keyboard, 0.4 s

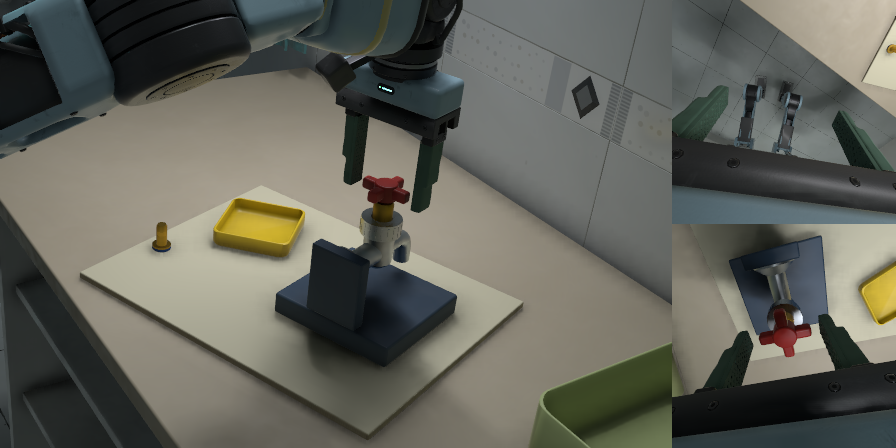R 93 445 896, 0 100 0, -80 0 60, 70. L -393 313 1076, 0 100 0, 81 0 -59, 110. Base. Camera 603, 5 48 87, 100 -10 0

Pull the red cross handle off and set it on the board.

R> a1 x40
